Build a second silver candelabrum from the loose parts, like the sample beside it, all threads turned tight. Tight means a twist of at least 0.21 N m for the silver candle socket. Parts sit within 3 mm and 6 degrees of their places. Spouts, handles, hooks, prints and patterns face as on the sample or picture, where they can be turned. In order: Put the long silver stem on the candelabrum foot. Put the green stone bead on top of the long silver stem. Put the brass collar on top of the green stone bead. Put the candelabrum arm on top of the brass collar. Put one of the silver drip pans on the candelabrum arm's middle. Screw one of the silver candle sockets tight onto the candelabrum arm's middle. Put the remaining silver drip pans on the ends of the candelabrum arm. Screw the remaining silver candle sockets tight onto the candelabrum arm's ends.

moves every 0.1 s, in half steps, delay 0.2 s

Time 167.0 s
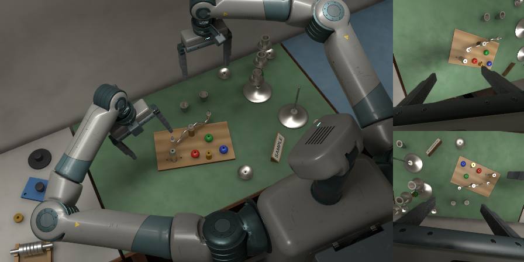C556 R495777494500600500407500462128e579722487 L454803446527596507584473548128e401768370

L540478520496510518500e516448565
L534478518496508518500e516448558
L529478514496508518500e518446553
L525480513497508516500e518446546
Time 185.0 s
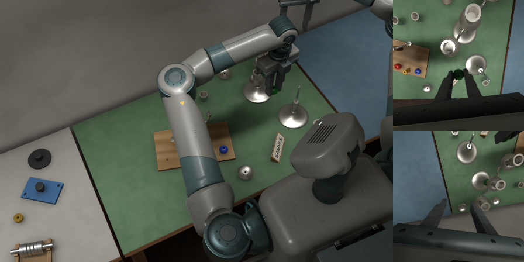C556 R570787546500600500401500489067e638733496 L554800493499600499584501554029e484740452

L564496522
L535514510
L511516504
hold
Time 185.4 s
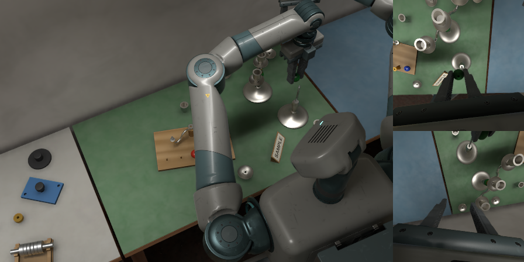C556 R570787546500600500401500489067e638733496 L569796498499600500584501554029e498739454

hold
hold
hold
L504502489
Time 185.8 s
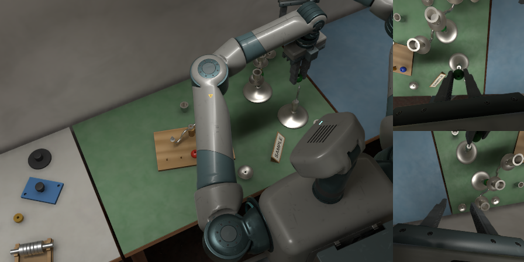C556 R570787546500600500401500489067e638733496 L570798499500600500584500554029e498740454

L508504482
L510508478
L509510480
L505512485
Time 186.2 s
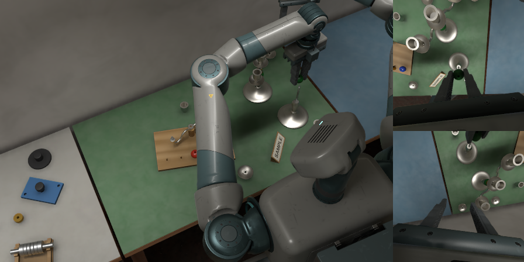C556 R570787546500600500401500489067e638733496 L571798498500600500584500554029e498740454

L503512491
L499514496
L499516497
L499520497
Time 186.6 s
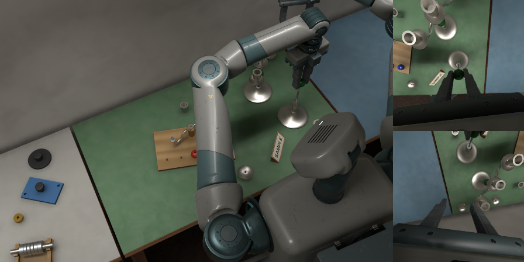C556 R570787546500600500401500489067e638733496 L572801496500600500584500554029e498742454

L499528497
L499546497
L499562496
L499574496e498544506
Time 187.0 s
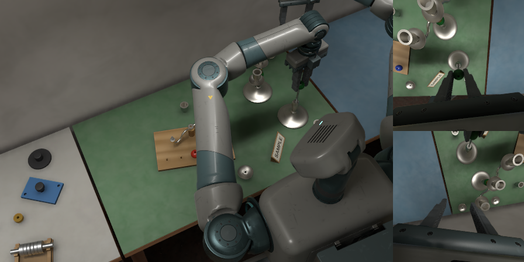C556 R570787546500600500401500489067e638733496 L572804496500600500584500554029e498744455

L499576496e500546506
L499566496e501538504
L499552496
L499534497
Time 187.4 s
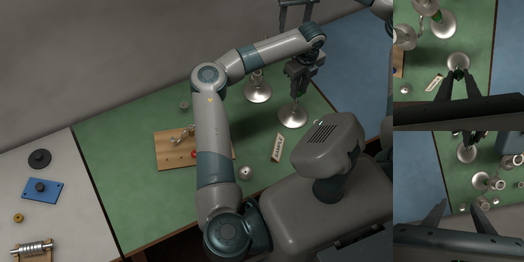C556 R570787546500600500401500489067e638733496 L572816496500600500584500554029e497751455

L499520497
L499510497
hold
hold
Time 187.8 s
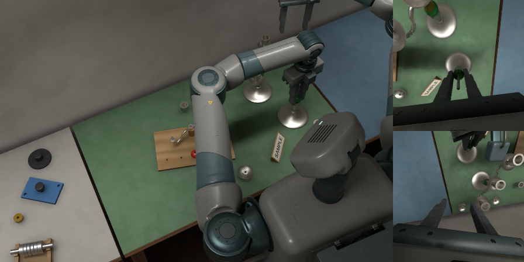C556 R570787546500600500401500489067e638733496 L572822496500600500584500554029e497754456

hold
L499500496500500500516
hold
hold
hold
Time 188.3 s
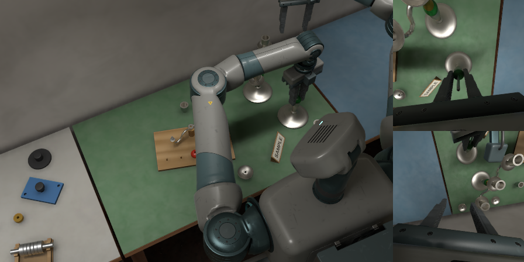C556 R570787546500600500401500489067e638733496 L572823496500600500584500554045e497754456

L499488497
L499472497
L499446497
L499414497
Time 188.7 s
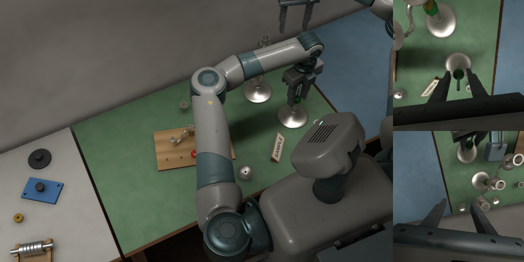C556 R570787546500600500401500489067e638733496 L572822496500600500584500554045e497753456

L499386497
L499366497e512424489
L491360490e506420487
L475362481e489422484
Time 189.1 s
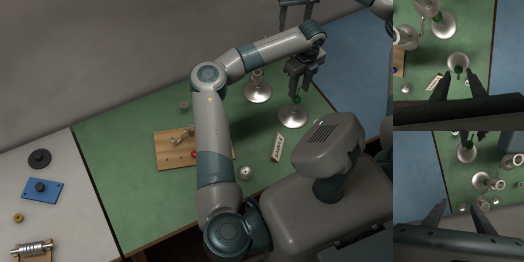C556 R570787546500600500401500489067e638733496 L572806496500600500584500554045e497745455

L446390467e452436480
L415434451e414466480
L394484439e385496478
L385524434
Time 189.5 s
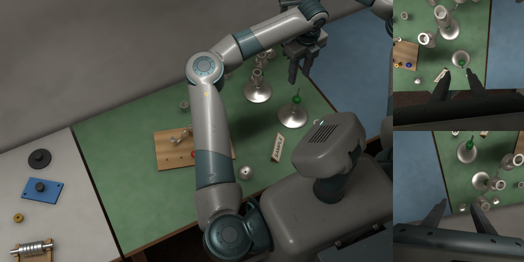C556 R570787546500600500401500489067e638733496 L565788492500600501584500554045e491733452

L383552433498500499491
L386566432
L388570433
L388570433
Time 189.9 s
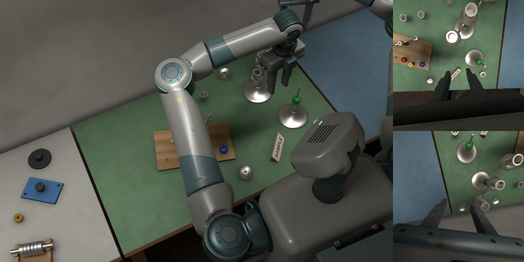C556 R570787546500600500401500489067e638733496 L547793482500600501584499554036e470738447

L388570433
L388570433
L387568435e393548437
L388568433e395544429
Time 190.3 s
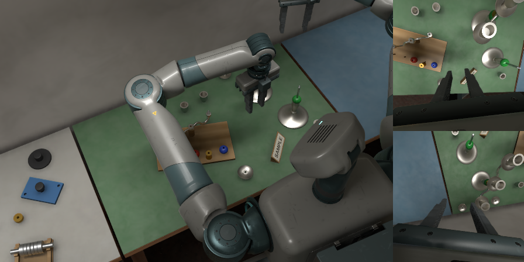C556 R570787546500600500401500489067e638733496 L529805472500600501584499554036e450746440

L387568435
L388568433
L391568436
L396570440
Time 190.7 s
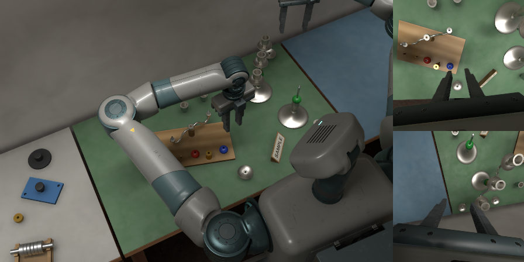C556 R570787546500600500401500489067e638733496 L511816462500600500584499554036e433753428

L417568451
L448560468
L474544483
L490526492
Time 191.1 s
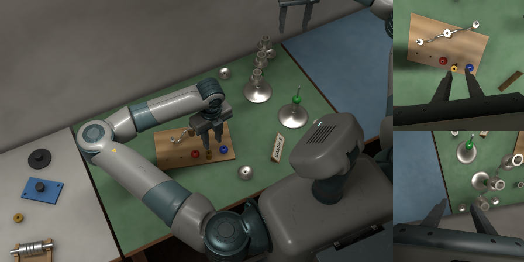C556 R570787545500600500401500489067e638733496 L496827454501600500584499554036e421761415

hold
hold
hold
hold
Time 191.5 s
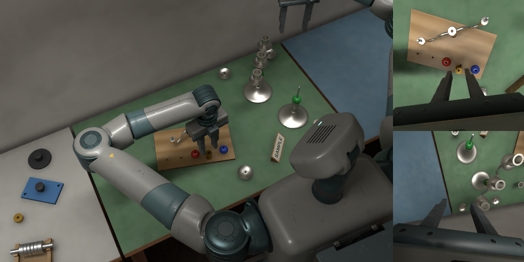C556 R570787546500600500401500489067e638733496 L495831454500600500585500553036e420763414

hold
hold
L503500499
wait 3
L501518498
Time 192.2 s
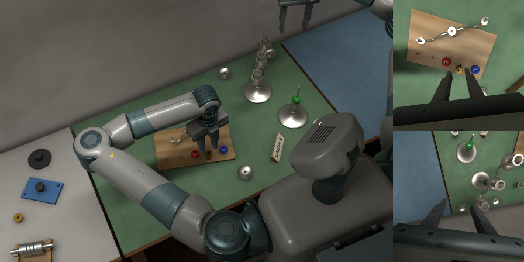C556 R570787546500600500401500489067e638733496 L495831454500600500584500554036e420763414

L501536498
L501552498
L501554498
L501546498
L501534498
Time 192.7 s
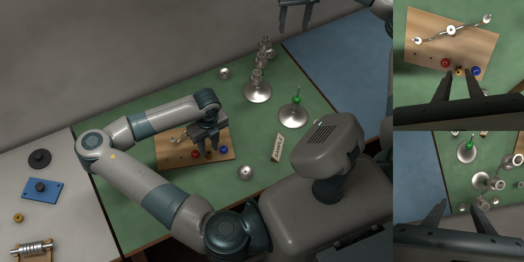C556 R570787546500600500401500489067e638733496 L495836454500600500584500554036e420768414

L501520498
hold
hold
hold
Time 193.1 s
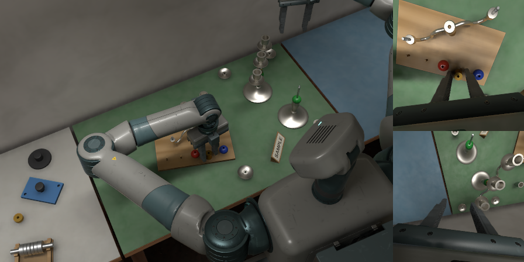C556 R570787546500600500401500489067e638733496 L495842454500600500584500554036e421771414

L501498498502500501464
hold
hold
L499498497500500500500
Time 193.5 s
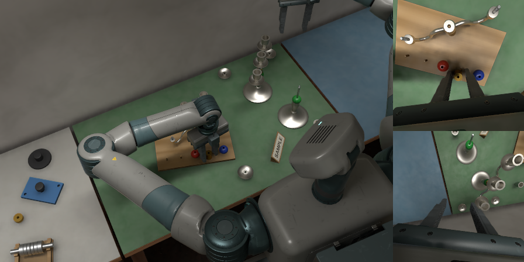C556 R570787546500600500401500489067e638733496 L495842454500600500584500554036e421771414

hold
hold
L499496497
L499482497
L501464498e501472504
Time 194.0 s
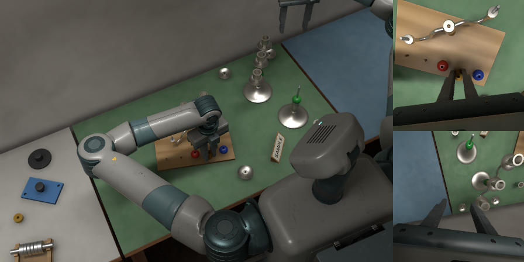C556 R570787546500600500401500489067e638733496 L495842454500600500585500553021e421771414

L511432504500502500500
L525410513500504500500
L554404529500510500500
L578410545500516500500
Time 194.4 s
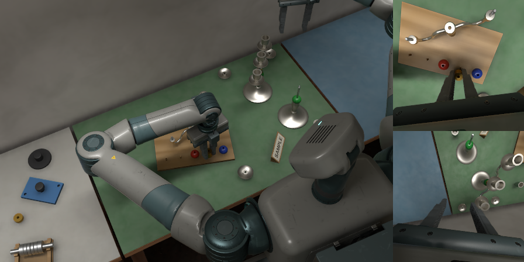C556 R570787546500600500401500489067e638733496 L496836454500600500585500553021e421765415

L599424556500520500500
L609432564500522500500
L615440566500522500500
L617442567502522501500
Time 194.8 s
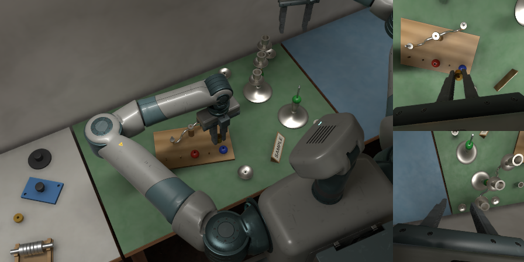C556 R570787546500600500401500489067e638733496 L508822462500600500589500546021e433757428

L618444565502522501500
L617442567503524499500e614460568
L615442566501524498500
L615442566501522498500
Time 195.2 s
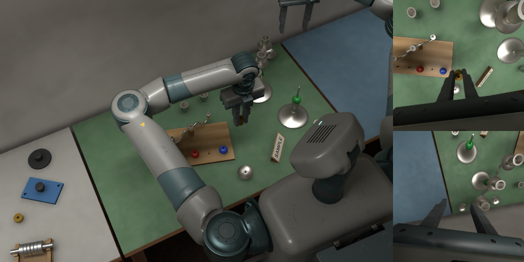C556 R570787546500600500401500489067e638733496 L527813473499600500594501535021e452751441

L615442566503522499500
L615442566502522501500
L615442566502522501500
L613444565502524501500
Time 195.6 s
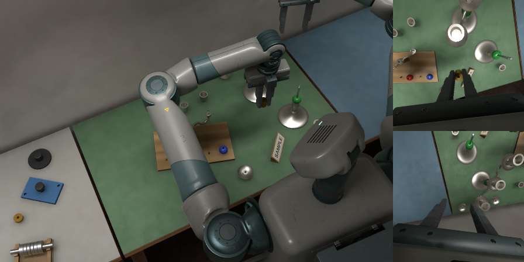C556 R570787546500600500401500489067e638733496 L545804484500600499598500522021e472745449

L610452562503522499500
L601466557503520499500
L575492542503514499500
L544514525503510499500
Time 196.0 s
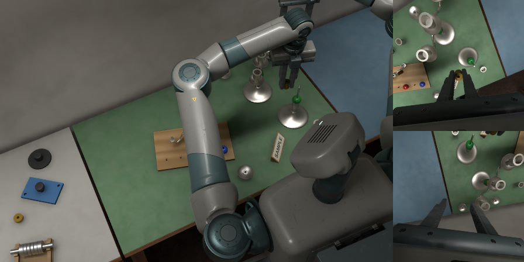C556 R570787546500600500401500489067e638733496 L564796495499600499600501510021e494741454

L520520511
L505514504
hold
hold
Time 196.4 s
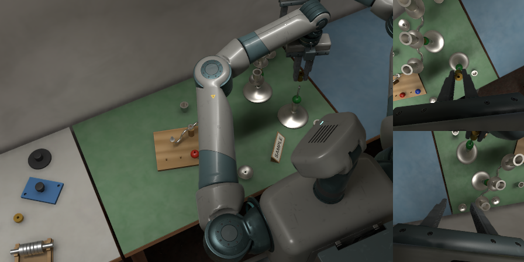C556 R570787546500600500401500489067e638733496 L572797499500600500600500504021e501742454

hold
hold
hold
L496498494
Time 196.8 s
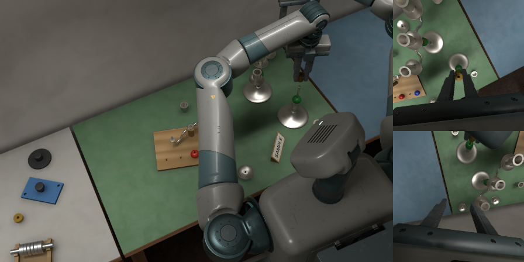C556 R570787546500600500401500489067e638733496 L572798499500600500600500504021e501742455

Le500496500
hold
hold
hold
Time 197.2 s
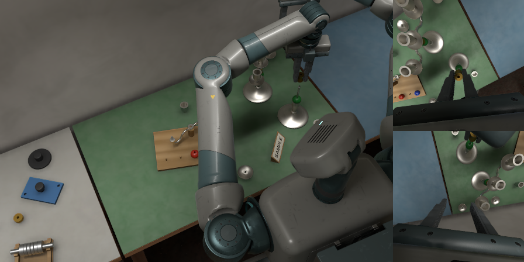C556 R570787546500600500401500489067e638733496 L572798499500600500600500504021e500742454

hold
L497500489
L498504480
L499508477
L499512478
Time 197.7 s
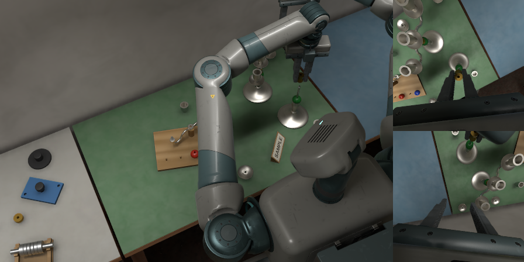C556 R570787546500600500401500489067e638733496 L572798498500600500600500504021e499742454

L499512485
L499512491
L499512496
L499516496
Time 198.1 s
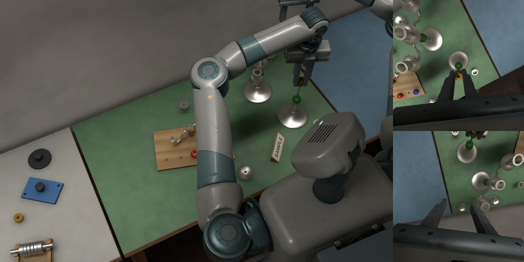C556 R570787546500600500401500489067e638733496 L572800496500600500600500504021e498743455

L499522496
L497532497
L497548497
L499562497
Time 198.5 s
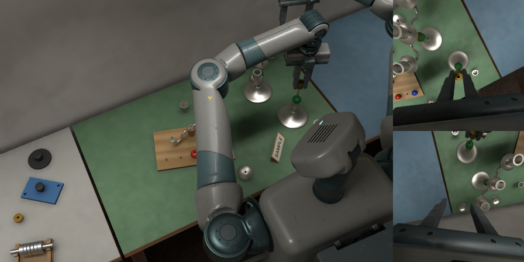C556 R570787546500600500401500489067e638733496 L572804496500600500600500504021e498745455

L499562497
L499552497
L499536497
L499522497
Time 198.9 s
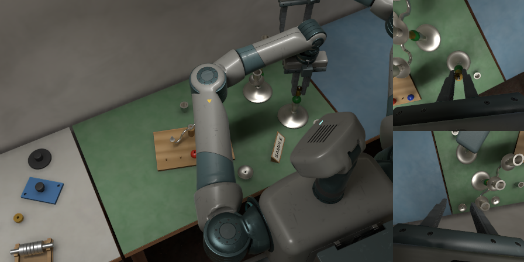C556 R570787546500600500401500489067e638733496 L572814496500600500600500504021e497752456

hold
hold
hold
hold
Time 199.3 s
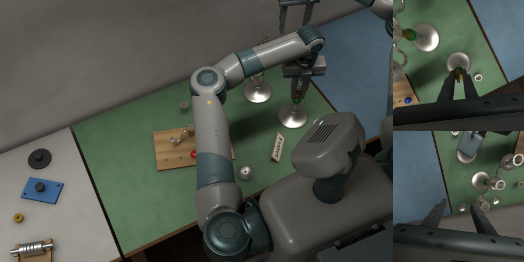C556 R570787546500600500401500489067e638733496 L572817496500600500600500504021e497753456

L499500497500500500515
hold
hold
hold
L499488496
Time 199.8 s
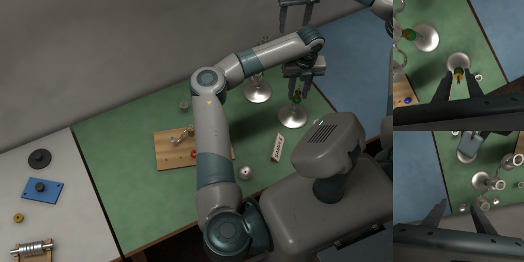C556 R570787546500600500401500489067e638733496 L572817496500600500600500504036e497754456

L499474496e504484499
L499448497e507468498
L499418497e508448494
L495392496
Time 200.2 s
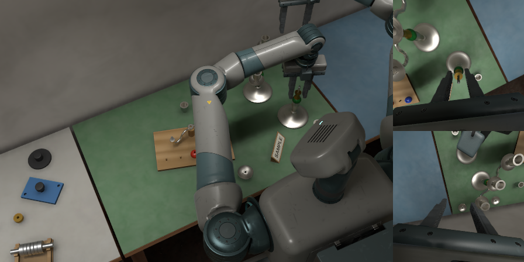C556 R570787546500600500401500489067e638733496 L572814496500600500600500504036e497751455

L489372494500502500500
L470374490500508500500
L438390483500518500500e453438482
L408428478500526500500e419446477
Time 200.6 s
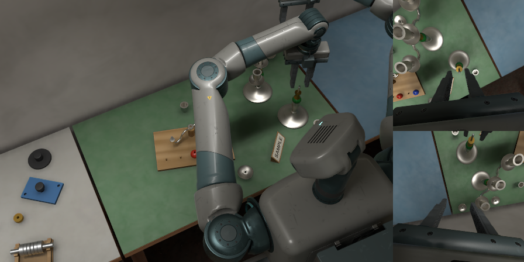C556 R570787546500600500401500489067e638734496 L570796496500600500600500503036e497740454

L385472472500532500500e391464472
L373510470500536500500
L369534469500536500500
L371546469500538500503
